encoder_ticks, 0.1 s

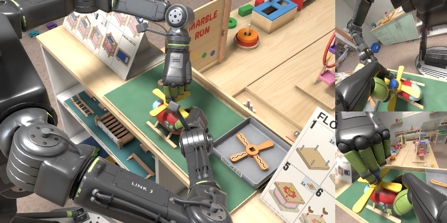R joints 66 48 -98 105 54 -13 74, 450 -28 76, -19 71 -68, 96 28 2, 44, tips 16 17 124, 22 76 125, 5 76 125, -12 71 121, -28 88 110. L joints 80 21 -83 79 115 -78 -71, 444 2 155, 0 0 -100, 58 82 0, 12, tips 15 -29 124, 16 -65 125, 7 -46 62, -10 -43 55, -22 -42 51. Torso joints 400. Base. Camera 18 -716 994, 34 59 -73, 87 -50 0
2796,2589,938,3247,2661,1899,2888,44,16,17,124,22,76,125,5,76,125,-12,71,121,-28,88,110,2955,2287,1106,2946,3353,1158,1237,12,15,-29,124,16,-65,125,7,-46,62,-10,-43,55,-22,-42,51,400,0,0,2048

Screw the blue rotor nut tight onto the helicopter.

2785,2588,942,3242,2650,1898,2888,29,12,50,114,20,57,121,5,65,122,-12,66,120,-28,89,110,2959,2224,1114,2857,3372,1035,1065,0,16,-46,119,18,-47,119,7,-46,62,-10,-43,56,-22,-42,51,400,0,0,2048
